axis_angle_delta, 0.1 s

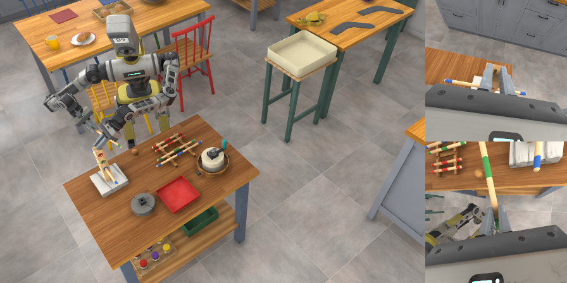R 339 -263 948, 28 46 -84, 59 -77 -23, 11. L 578 -228 1060, 33 -78 -54, -92 -39 0, 14. Base. Camera 1860 61 2349, -66 14 -73, 24 97 -3

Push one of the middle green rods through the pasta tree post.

right position: 0.8 -4.1 1.0; rotation: 0.24 0.18 -0.95 8.9; gripper: 0.0
left position: 0.2 0.0 -1.1; rotation: 0.87 0.49 0.06 1.6
base: 0.0 0.0 0.0
